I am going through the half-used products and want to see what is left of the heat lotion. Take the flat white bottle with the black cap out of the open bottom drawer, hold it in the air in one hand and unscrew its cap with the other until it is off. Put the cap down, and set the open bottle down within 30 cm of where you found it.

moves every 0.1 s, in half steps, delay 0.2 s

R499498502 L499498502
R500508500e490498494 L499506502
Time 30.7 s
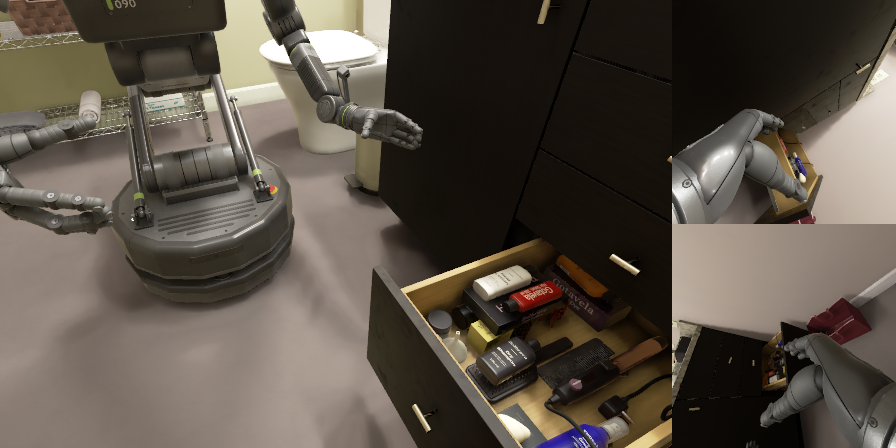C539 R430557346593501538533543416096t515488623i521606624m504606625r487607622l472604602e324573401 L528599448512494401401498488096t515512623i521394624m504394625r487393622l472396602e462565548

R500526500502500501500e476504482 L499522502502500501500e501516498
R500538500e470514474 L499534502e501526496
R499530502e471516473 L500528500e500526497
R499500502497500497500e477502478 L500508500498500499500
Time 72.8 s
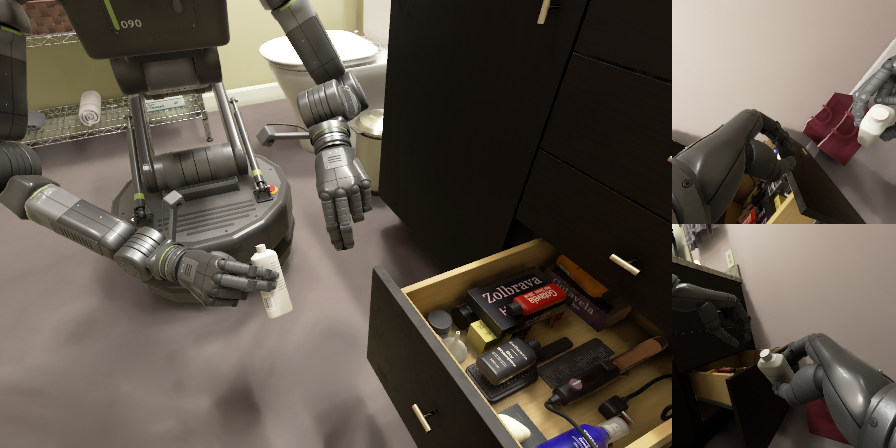C539 R471619361591540513535448422019t515532624i524565625m507565626r490543556l478542551e351589398 L507603364519593467492535593013t515468624i523442625m507439625r490457556l478458551e507588478

R553498511527494505500 L614532494512496505500t501481494i499508497m499511495
R555498509529494506500 L615536500512494505500
R555498509529494506500 L611540502513494506500t502482494
R548498509526494506500 L610546503512494505500
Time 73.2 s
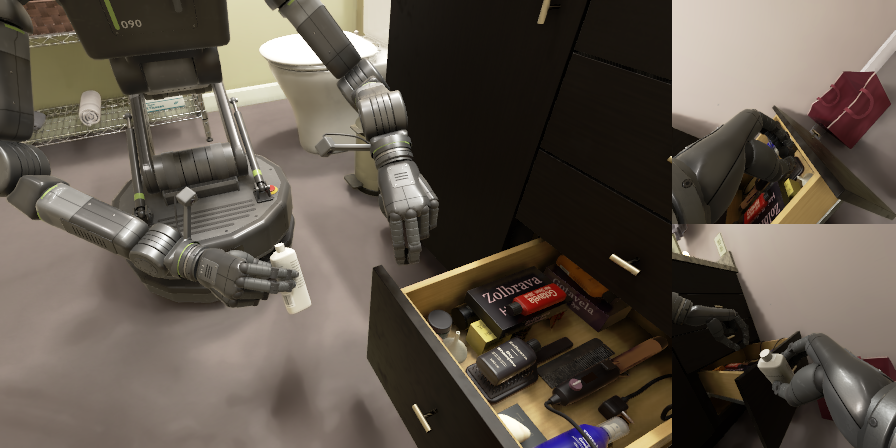C539 R481620363589540524539463416019t515532624i524565625m507565626r490543556l478542551e360587395 L531609363516596476487526596012t514467624i524442625m506439625r490457556l478458551e516580475

R542498506523494504500 L605552505512494505500
R529498506516496503500 L597560508512494505500
R517496504509498502500 L590564510509496505500
R506498502506500502500 L572566511507496504500
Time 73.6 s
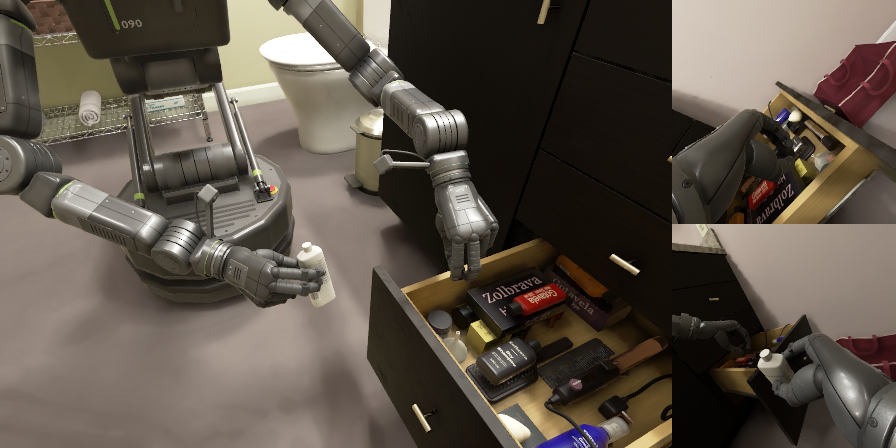C539 R490620365586537534544479413019t515532624i524565625m507566626r490543556l478542551e368582390 L553620364512598485482517597012t515467624i524442625m506439625r490457556l478458551e520574468

R502496501 L550562508
L525548505503498500500
L509532505
L500512503501500498500
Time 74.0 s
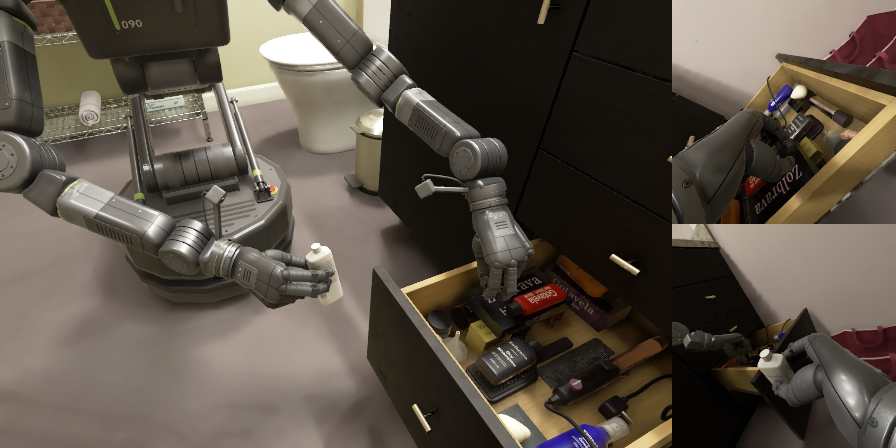C539 R492620365586537536544483412019t515532624i524565625m507566626r490543556l478542551e369582390 L566634366510599490480512597012t515467624i524442625m506439625r490457556l478458551e520572460

hold
hold
hold
hold
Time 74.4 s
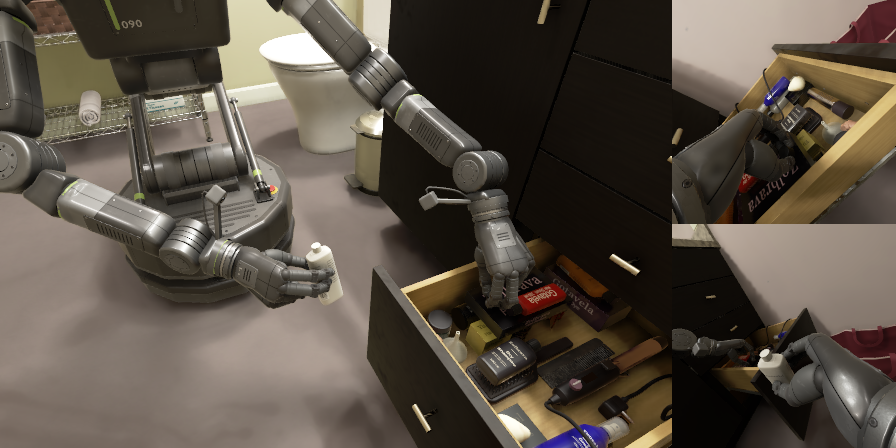C539 R492620366586537536544483412019t515532624i524565625m507566626r490543556l478542551e369582390 L567637366510599491480511597012t515467624i524442625m506439625r490457556l478458551e519573459

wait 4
L499500502
Rt505529488i497482493 L499504502
L497506500
L497506500
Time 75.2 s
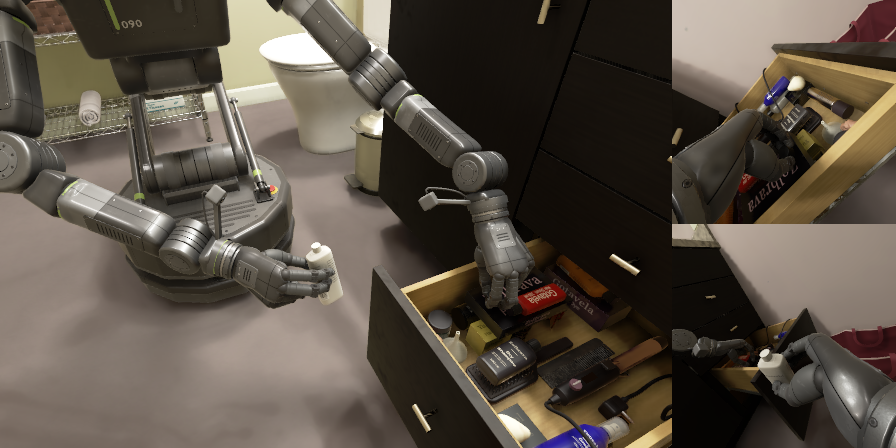C539 R492620366586537536544483412019t515532624i524565625m507565626r490543556l478542551e369582390 L567638366510599491480511597012t515467624i524442625m506439625r490457556l478458551e519573458

L499506502
L499496502
hold
hold
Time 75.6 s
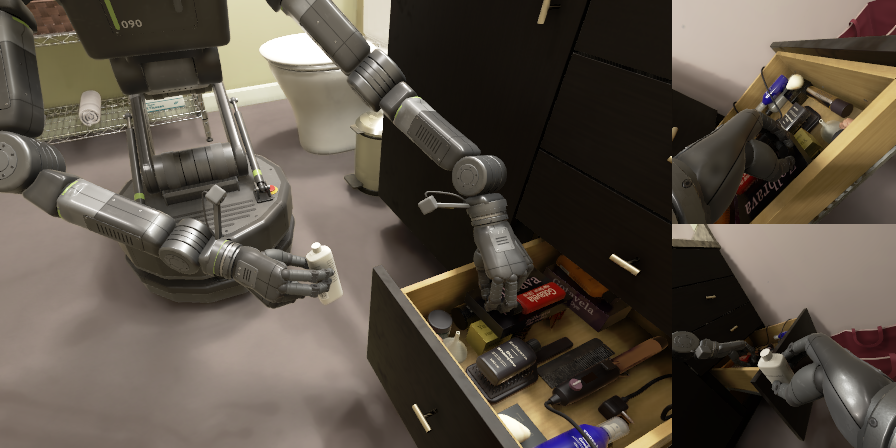C539 R492620366586537536544483412019t516531624i524565625m507565625r490543556l478542551e369582390 L567639366510599491480511597012t515467624i524442625m506439625r490457556l478458551e518573457

hold
hold
hold
Lt502483494i498506498m500510495
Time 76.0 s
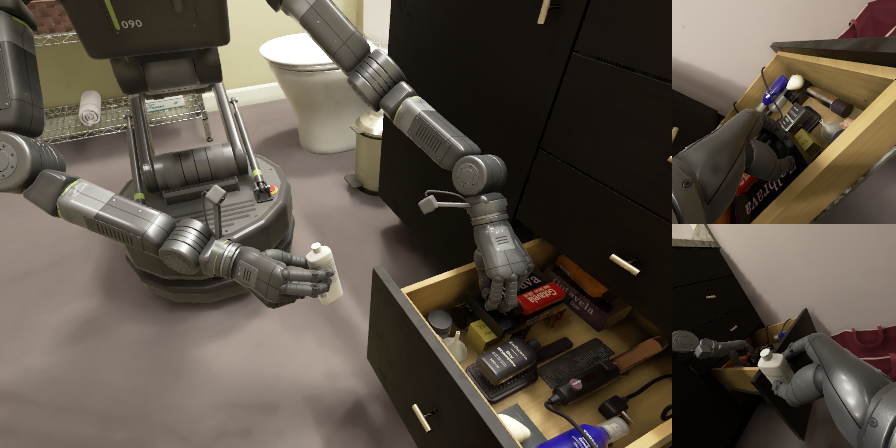C539 R492620366586537536544483412019t516531624i524565625m507565625r490543556l478542551e369582390 L567639366510599491480511597012t515467624i524442625m506439625r490457556l478458551e519573458

Lt501492498i499503499m500505498
Lt500501500i501500500m500499500
Lt500501500i500499500
Lt500501500i500498500m500498500
Lt500502500i500498500m500498500
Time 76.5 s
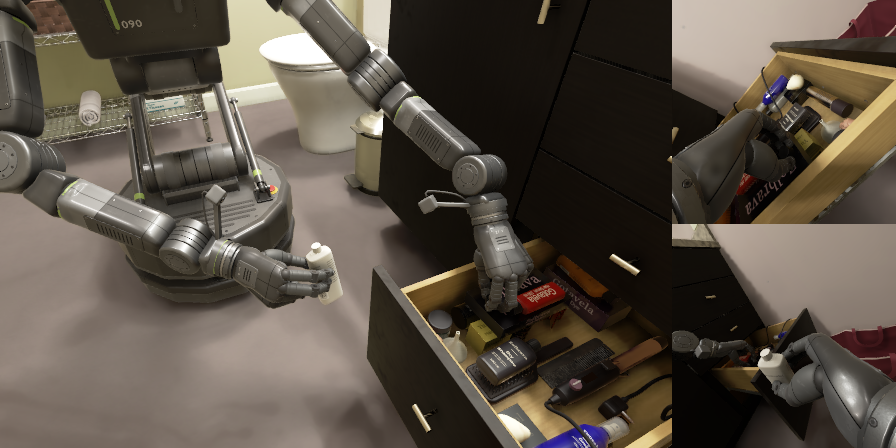C539 R492620366586537536544483412019t516531624i524565625m507565625r490543556l478542551e369582390 L567639366510599491480511597015t515469624i524441625m506438625r490457556l478458551e519573458

Lt500504500i500496500m500497500
Lt500508500i500492500m500493500r500501504l501502502
Lt501508500m500495500r500501503l500502505
Lt501507500r500502507l500501504
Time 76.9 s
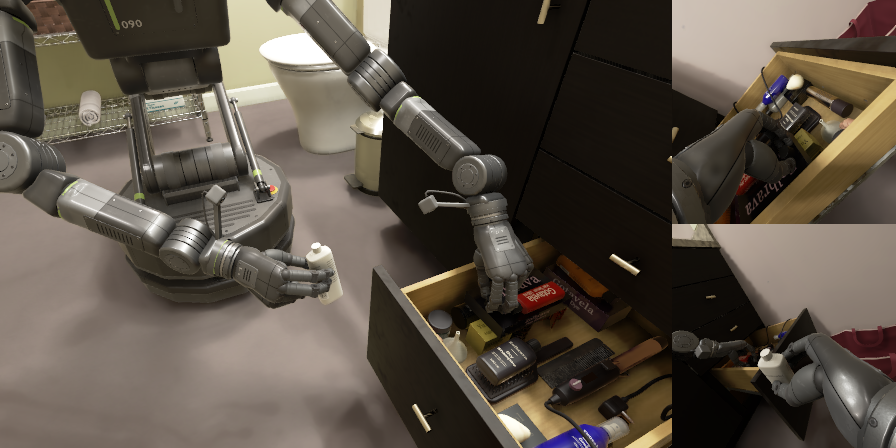C539 R492620366586537536544483412019t516531624i524565625m507565625r490543556l478542551e369582390 L567639366510599491480511597023t515473624i524436625m506434625r490458556l478459551e519573458

Lr500501504l500501503
Li500499500l500500502
Lt500501500r500500502
Rt503529488m499486494 Ll501500502
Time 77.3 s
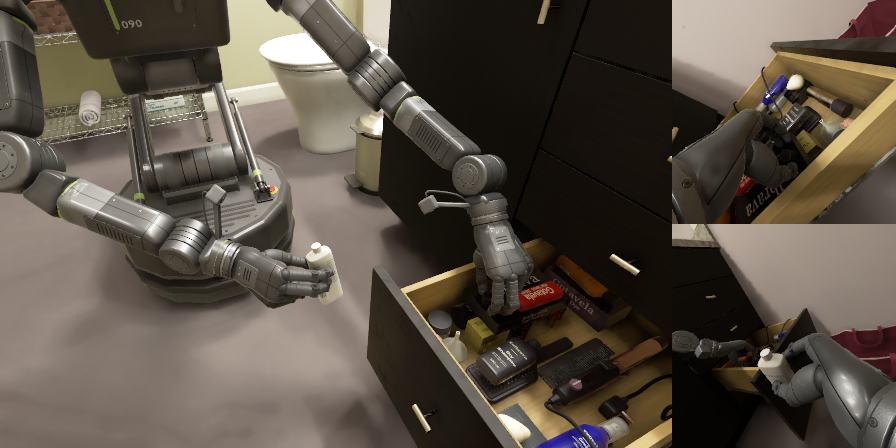C539 R492620366586537536544483412019t516531624i524565625m507565625r490543556l478542551e369582390 L567639366510599491480511597033t515479624i524431625m506431625r490459562l478461556e519573458

Lt500499500r500500502l501500502
L496488502r500500502
L495478503l500500502
L491460505t500498500
L485446506t500501500i500497500m501497500r500500501
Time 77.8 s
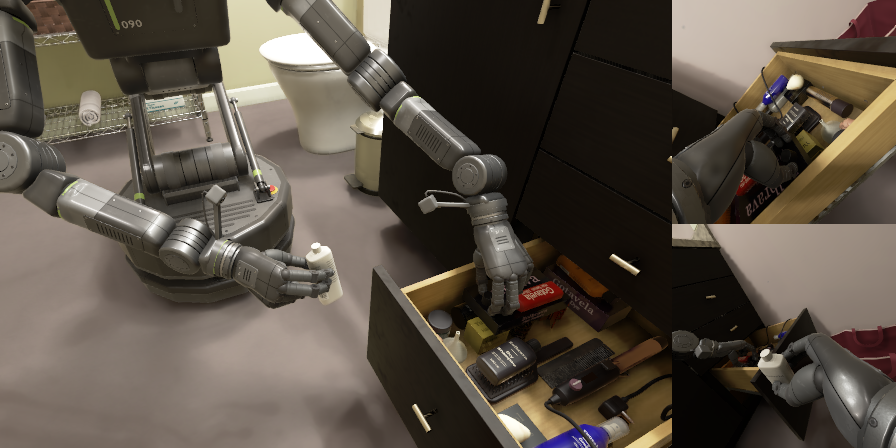C539 R492620366586537536544483412019t515531624i523565625m506565625r490543556l478542551e369582390 L567638366510599491480511597032t515478624i524431625m506431625r490459565l479460558e519573459

L464436506499498504500t500505500i500493500m501494500
L435432506495498512500m500494500
L411436509492496519500
L400442513488496527500
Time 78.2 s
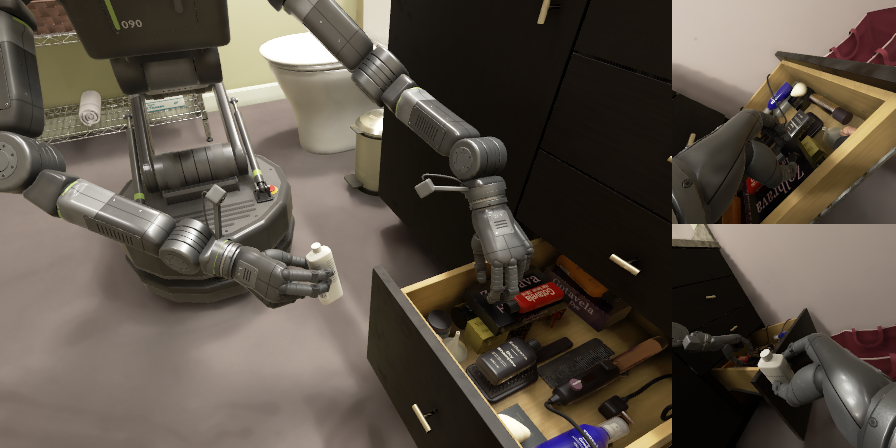C539 R492620366586537536544483412019t515531624i523565625m506565625r490543556l478542551e369582390 L562627367509599490479511597038t515480624i524426625m507427625r490459566l478461560e521573467

L395448514486494532500
L393452515484494538500
L392456514484494541500
L389458514484494541500
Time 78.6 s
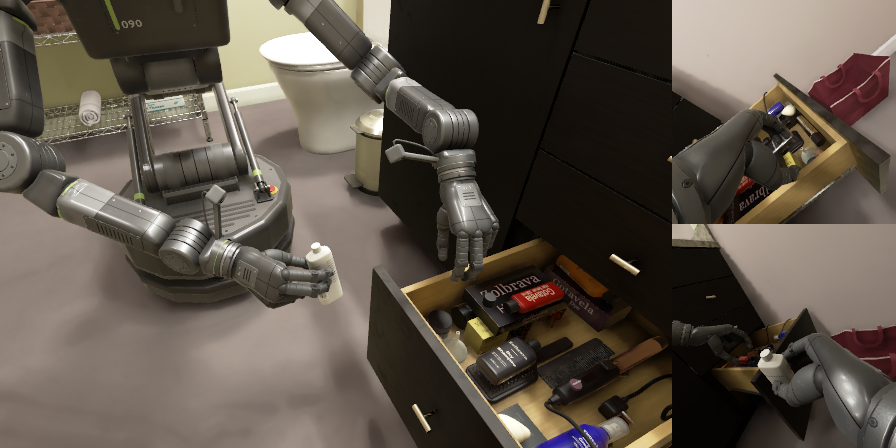C539 R492620366586537536544483412019t515531624i523565625m506565625r490543556l478542551e369582390 L541616369491598482473515595043t515482624i524424625m506424625r490459566l478461560e519577478

L389462514483492543500
L389466511483492543500
L394474508482494540500
L397482502484494538500
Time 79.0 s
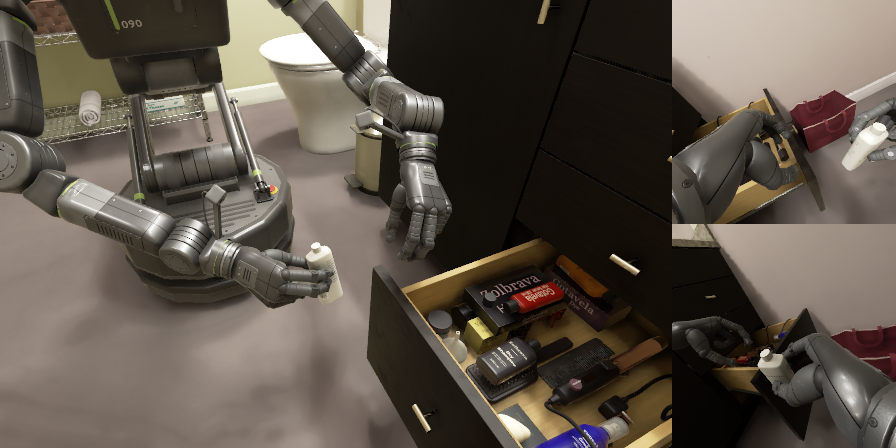C539 R492620366586537536544483412019t515531624i523565625m506565625r490543556l478542551e369582390 L519608371465588469463517591043t515482624i524424625m506424625r490459566l478461560e513583486

L414498496488496529500
L437514489494498516500
L460522485498500506500
L472526487499500502500t500499500m500501500
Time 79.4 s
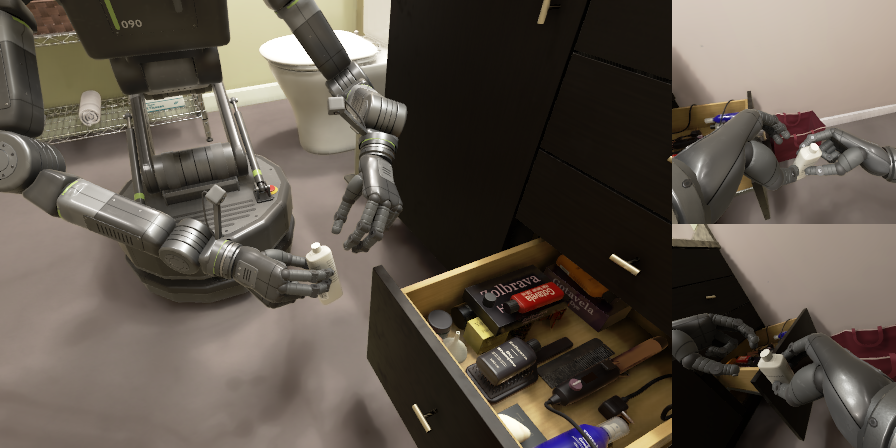C539 R492620366586537536544483412019t515531624i523565625m506565625r490543556l478542551e369582390 L499606371447575460456517588043t515482624i524424625m506424625r490459566l478461560e503590488

L483520489t500495500i500504500m500505500
L486516491
L491508495i500504500m500505500
L494502498t500497500i500504500m500505500
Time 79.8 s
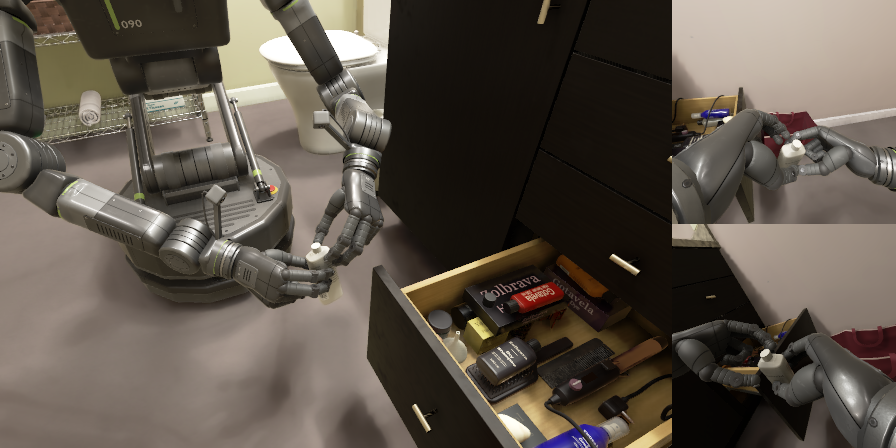C539 R492620366586537536544483412019t515531624i523565625m506565625r490543556l478542551e369582390 L494611368446574459456517588038t515480624i524426625m506427625r490459566l478461560e499592486

Lt500497500i500504500m500505500
Li500504500m500505500
Lt500497500i500504500m500505500
Lt500497500i500504500m500505500
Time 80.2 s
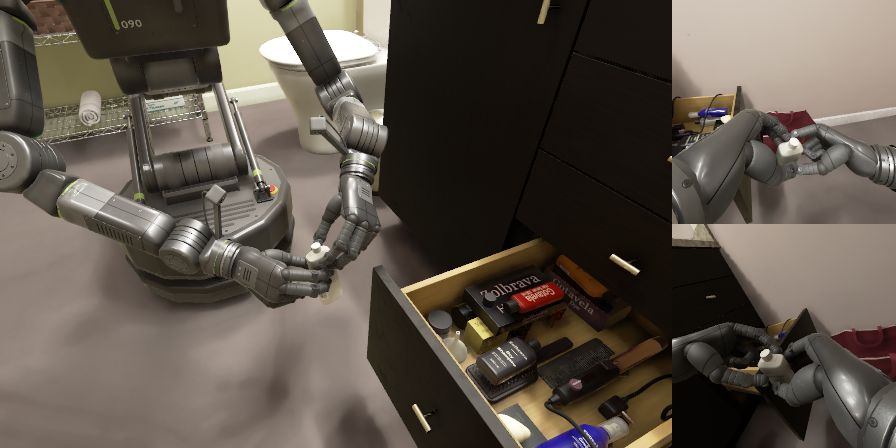C539 R492620366586537536544483412019t515531624i523565625m506565625r490543556l478542551e369582390 L493612367446574459456517588029t515476624i524431625m506433625r490459566l478461560e499592486

Ri498483494 Lt500497500i500504500m500499500
Lt499497500i500504500
Lt500501500i499500500m500501499
Lt500492498i499504499m500507498r500500499l500500499
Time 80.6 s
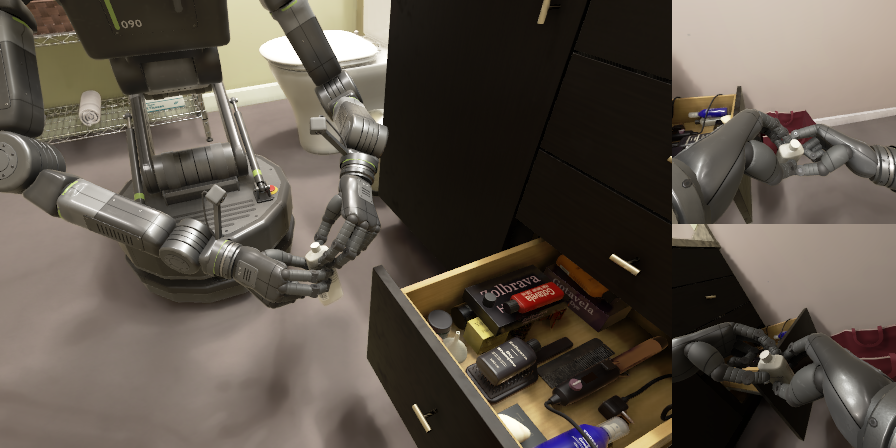C539 R492620366586537536544483412019t514531624i524564625m506565625r490543556l478542551e369582390 L493612367446574459456517588023t515473624i524435625m506434625r490459566l478461560e499592486

Lt501484495i498508497m500510496r500500497l501500497
Lt502478493i499511497m500512496
Lt502480494r500500497
Lt502480494r500500497l501500498
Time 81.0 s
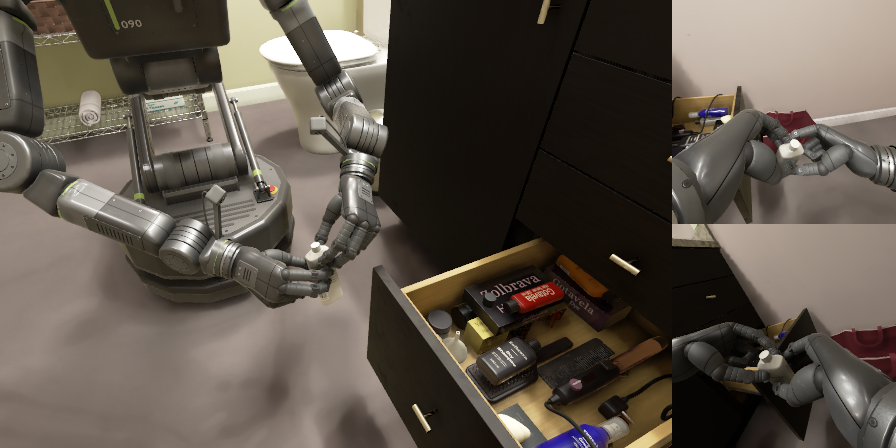C539 R492620366586537536544483412019t514531624i524564625m506565625r490543556l478542551e369582390 L493612367446574459456517588020t515471624i523436625m506437625r490459564l479461557e499592486

Rt504527490i498485495m500488495 Ll500500498
Rt502513497i499493498m500494498 Li498510497r500500497l500500498
Rt500499500i500501500m499500500 Lr500500497l500500498
Rm499501500
Rt500499499i500502500m500502500 Lr500499497l500499498
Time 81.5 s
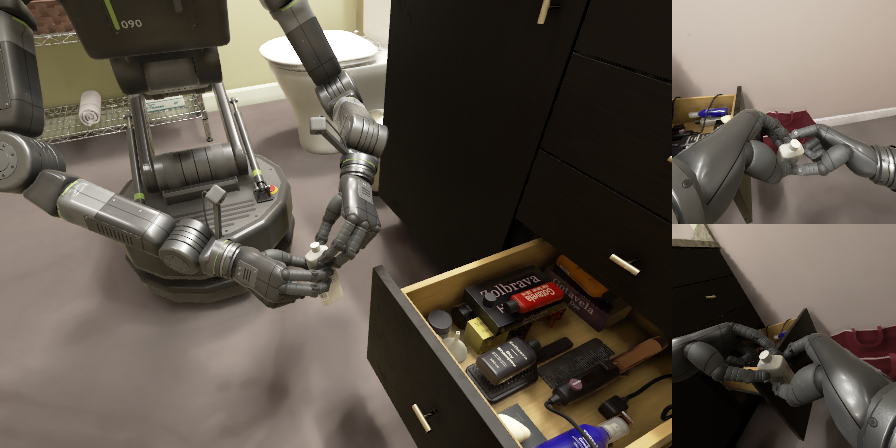C539 R492620366586537536544483412020t514530625i524564625m507565625r490543556l478542551e369582390 L493612367446574459456517588019t515471624i524436625m507437625r490460560l479460555e499592486

Rt500499500i500502500m500503500
Rt500498500i500504500m500504500
Rt501490500i500510500m500509500r500499502l500499504 Lm499511495r499499499l500499499
Rt501488499i500511500m500510500r500498506l500499503
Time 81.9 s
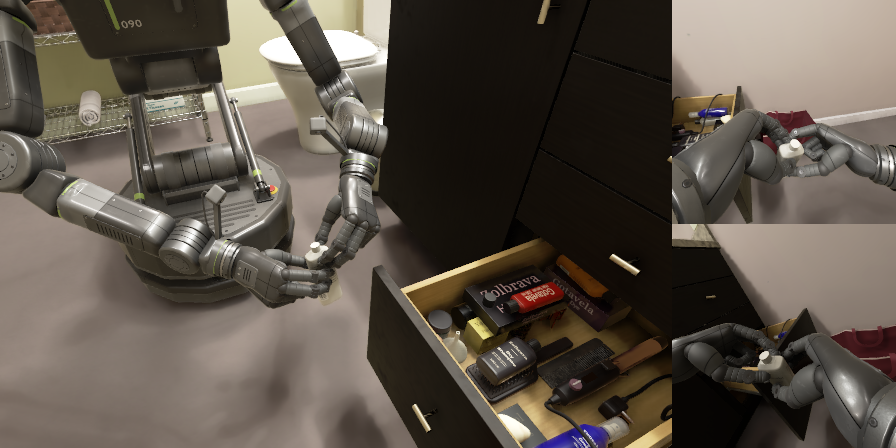C539 R492620366586537536544483412026t514527625i524567625m506568625r490543556l478542551e369582390 L493612367446574459456517588019t515471624i523436625m507437625r491459557l479460553e499592486

Rt501491500i500507500m500506500r500499504l501498506
Rl500500503 Lr500499499l500499499
Rr500500502l500500503
Rt500501500l500500502
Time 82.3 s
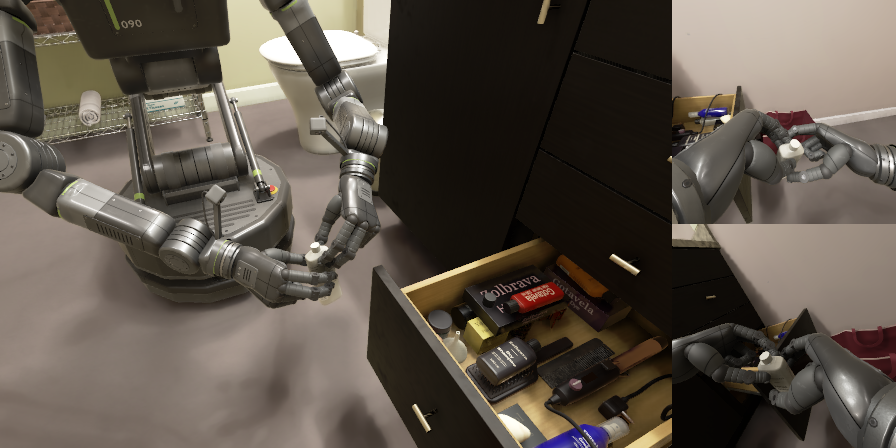C539 R492620366586537536544483412047t515516624i524577625m506577625r490541561l479540556e369582390 L493612367446574459456517588019t515471624i523436625m507437625r490458557l478459552e499592486

Rt500501500r500500502
Rr500500502
Rr500500502l501500501
Rr500500502
R493494499
R485490496r500499501l500499501
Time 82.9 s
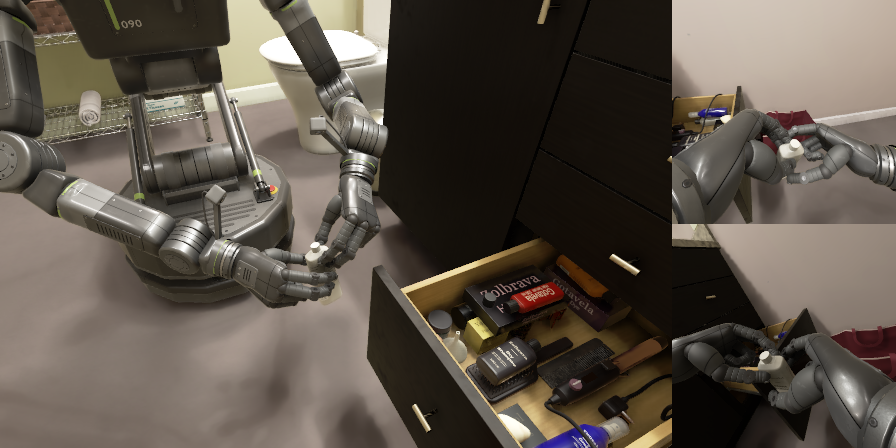C539 R492620366586537536544483412046t515516625i524577625m506577625r490541565l479540559e369582390 L493612367446574459456517588019t515471624i523436625m507437625r490457556l478458551e499592486

R468484489r500499501
R453478481
R436470480 L500490500
R425464484 L504482498500498500500
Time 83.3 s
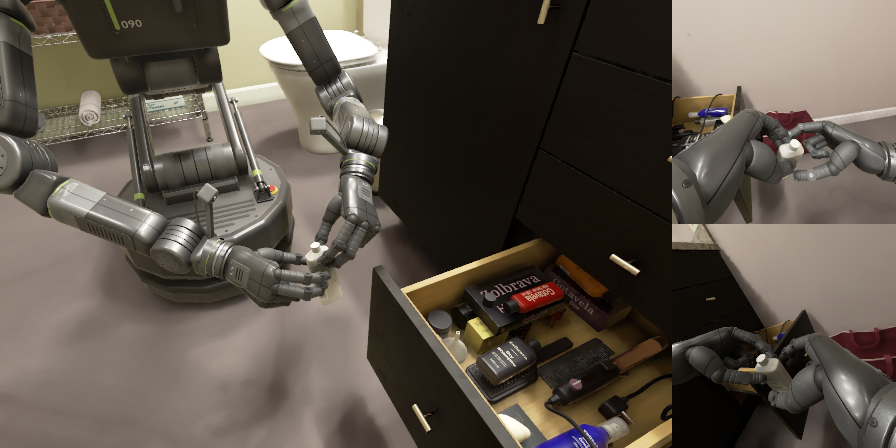C539 R486618363586537536544483412046t515516625i524577625m506577625r490540566l479539560e363582388 L493612367446574459456517588019t515471624i523436625m507437625r490457556l478458551e499592486

R417462490 L515466492500496500500
R416460495 L527456481499492502500
R422462497 L544446466500488503500
R432466498 L557448457501484506500
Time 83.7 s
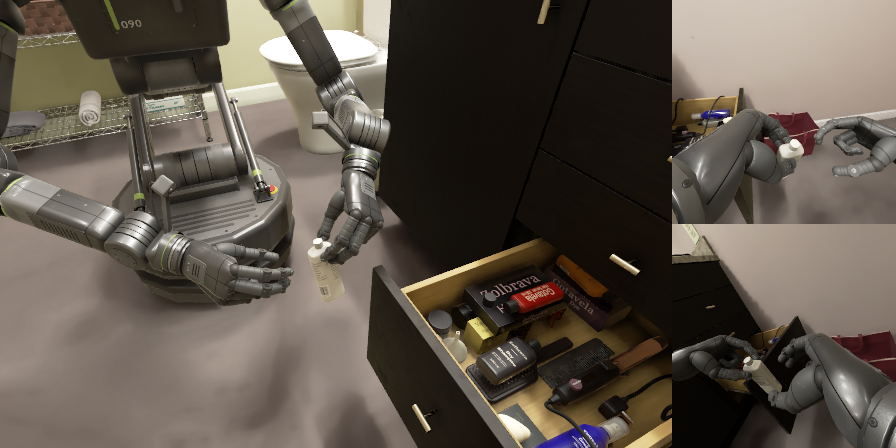C539 R471611360586537536544483412046t515516625i524577625m506577625r490540566l479539560e346580387 L496607365447573457453517587019t515471624i523436625m507437625r490457556l478458551e500592484

R449474499 L569450448499480504500
R466482500 L572458448499476504500
R482490503 L579464449500474506500
R493494502 L584470453499474507500
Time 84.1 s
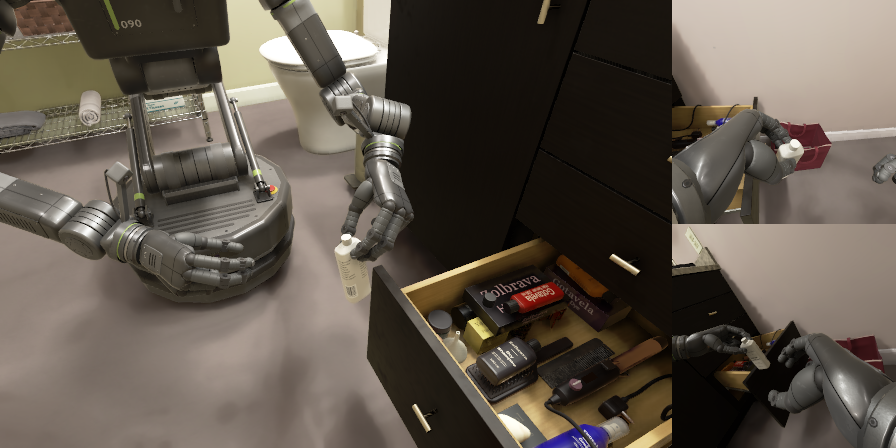C539 R460606360586537536544483412046t515516625i524577625m506577625r490540566l479539560e335576386 L509598355450572451442515580019t515471624i523436625m506437625r490457556l478458551e503589473

L586480457499472507500
L587486461499470507500
L592496468499468507500
L594502472499468507500
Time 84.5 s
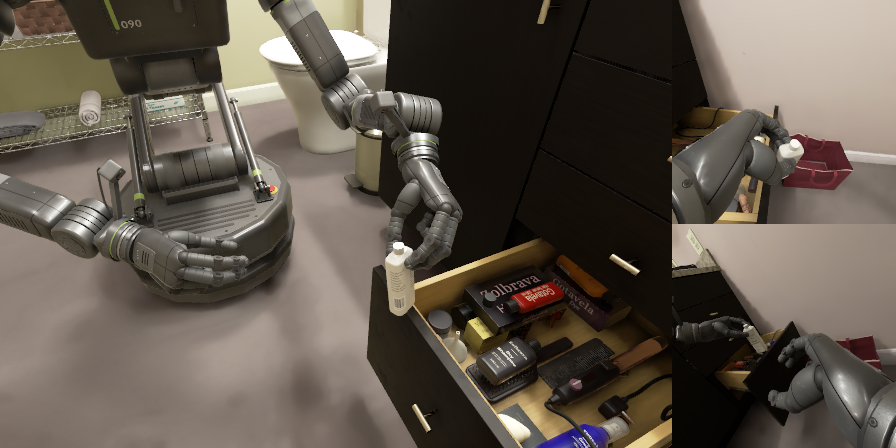C539 R459606360586537536544483412046t515516625i524577625m506577625r490540566l479539560e334576386 L527594346457569442427511568019t515471624i523436625m506437625r490457556l478458551e504586462

L594514482501468508500
L593522489499468507500
L591534500499468507500
L586544507499468507500
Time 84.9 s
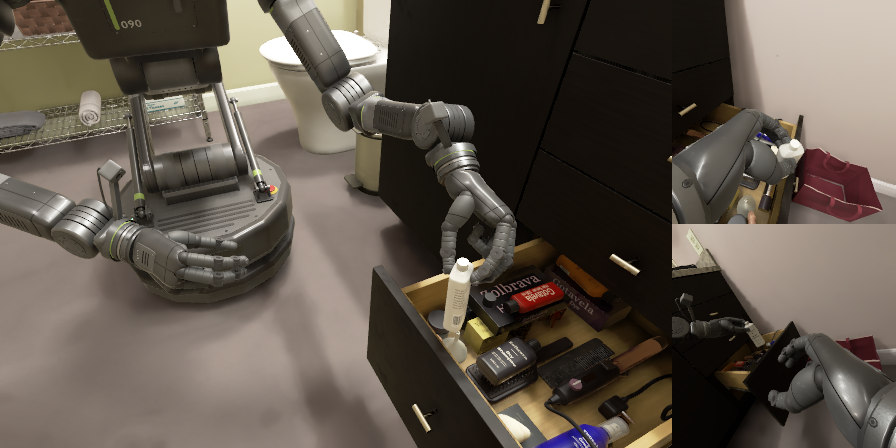C539 R459606360586537536544483412046t515516625i524577625m506577625r490540566l479539560e334576386 L546596341466567434414506550019t515471624i523436625m506437625r490457556l478458551e505583454

L579554514501470506500
L568564518501474506500
L553566521501480506500
L537564521500484503500
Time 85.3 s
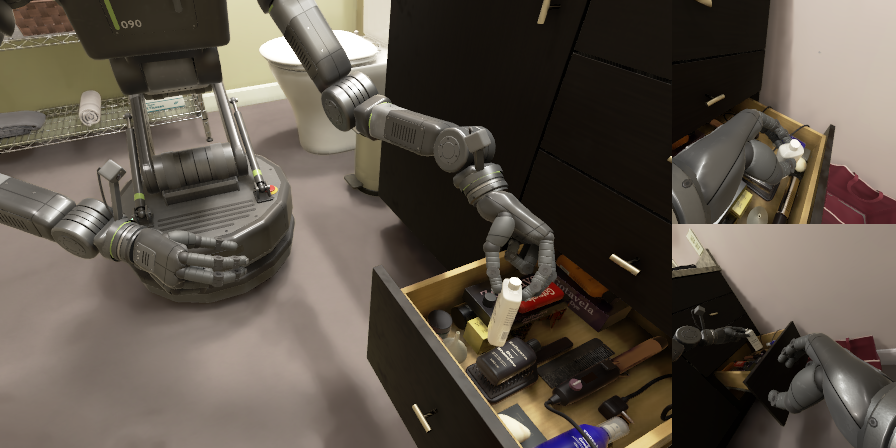C539 R459606360586537536544483412046t515516625i524577625m506577625r490540566l479539560e334576386 L563607343476565428405501532019t515471624i523436625m506437625r490457556l478458551e505581450

L520546514
L509532508500496500500
L503514503500498500500
hold
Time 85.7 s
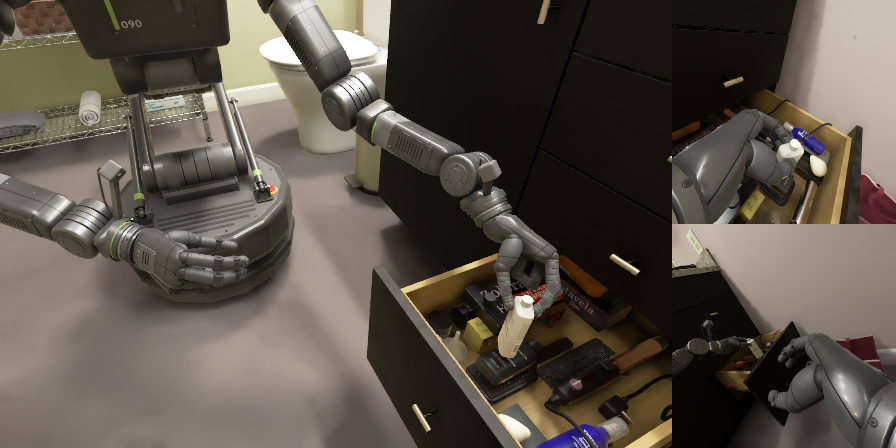C539 R459606360586537536544483412046t515516625i524577625m506577625r490540566l479539560e334576386 L569618345480565426403500525019t515471624i523436625m506437625r490457556l478458551e505580449

hold
L499496502
hold
hold
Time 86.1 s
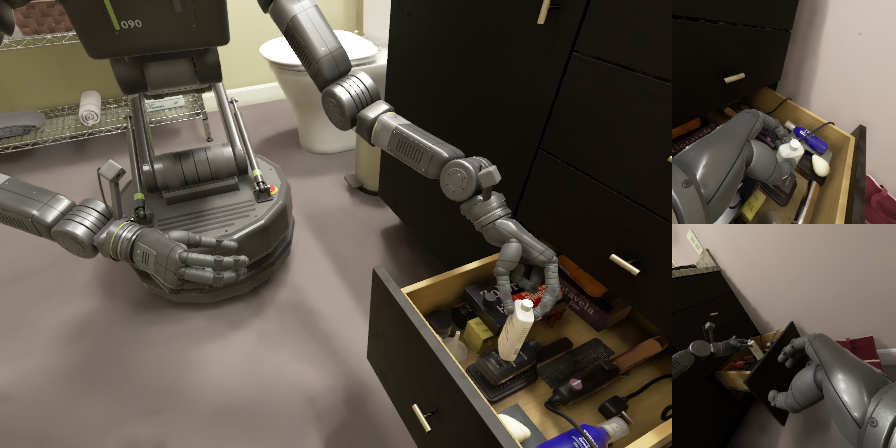C539 R459606360586537536544483412046t515516625i524577625m506577625r490540566l479539560e334576386 L569619345481565426403500525019t515471624i523436625m506437625r490457556l478458551e505580449

L499500502
L499504502
L499506502
L497506500
L499506502i499509497m499511495
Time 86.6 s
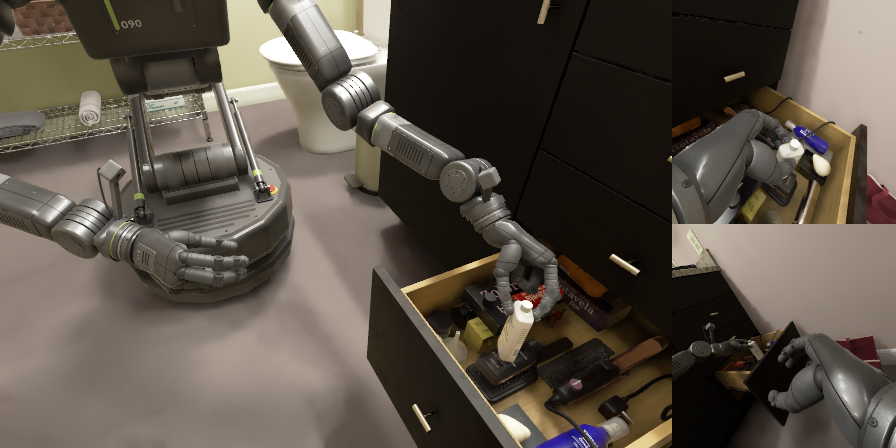C539 R459606360586537536544483412046t515516625i524577625m506577625r490540566l479539560e334576386 L569621345481565426403500525019t515471624i523436625m506437625r490457556l478458551e505580449

L497504500
L499504502
L499506502
L499506502
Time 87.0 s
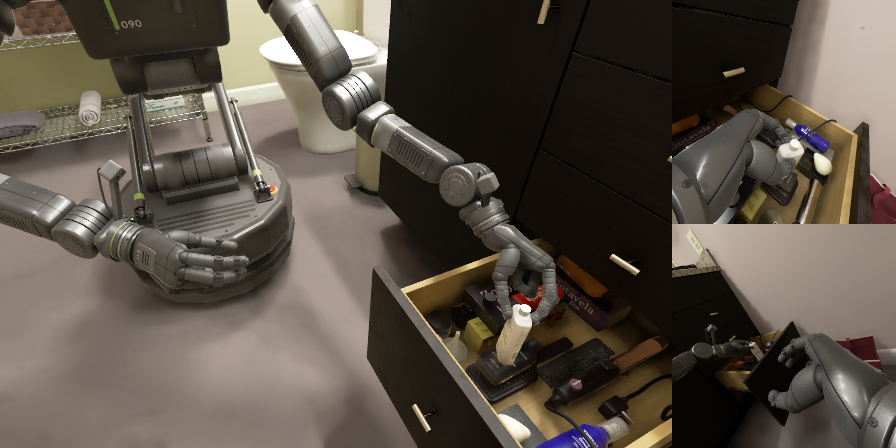C539 R459606360586537536544483412046t515516625i524577625m506577625r490540566l479539560e334576386 L569622345481565426403500525019t515471624i524436625m506437625r490457556l478458551e505579448

L497494503
hold
hold
hold
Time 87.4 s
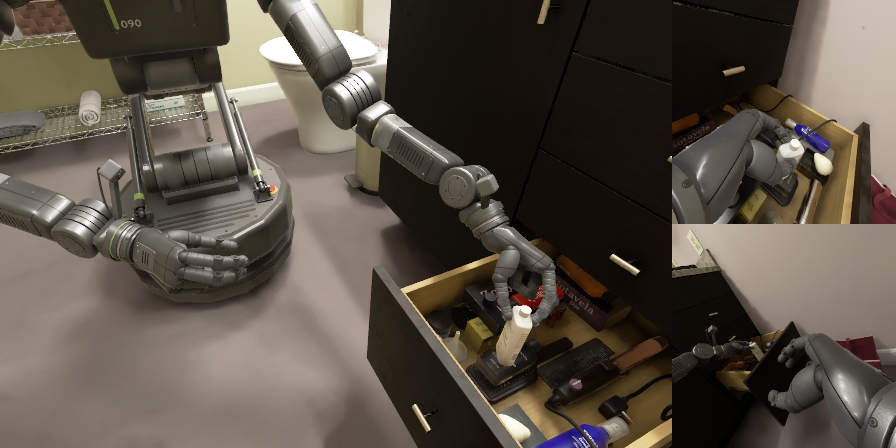C539 R459606360586537536544483412046t515516625i524577625m506577625r490540566l479539560e334576386 L569623346481565426403500525019t516471624i524436625m506438625r490457556l478458551e505580448

hold
L497496500
Lt500487497i499505499m500507498
Lt500498500i500501500m500501500
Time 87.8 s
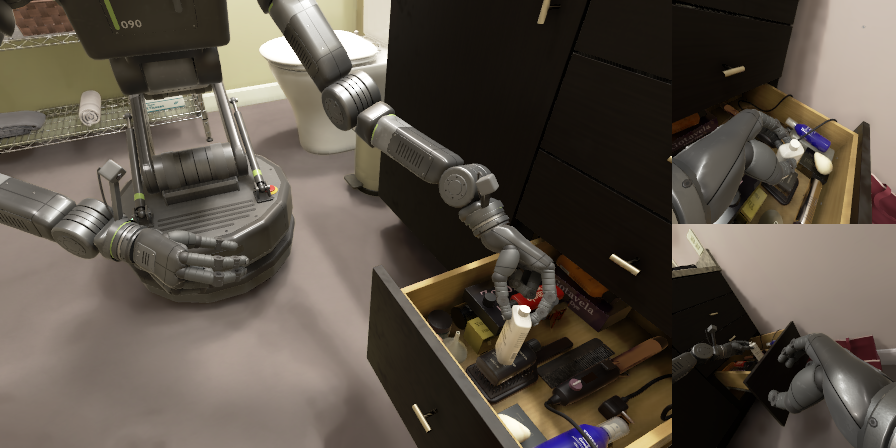C539 R459606360586537536544483412046t515516625i524577625m506577625r490540566l479539560e334576386 L569623345481565426403500525020t516472624i524436625m506437625r490457556l478458551e505580448

Lt500501500i500499500m500499500
L499498502t500501500i500499500m500499500
Lt500501500i500498500m500498500
Lt500502500i500497500m500497500
Lt500507500i500493500m500491500r500501502l500501502
Lt500512500i500488500m500487500r500501504l500501503
Lm500489500r500503505l501502505
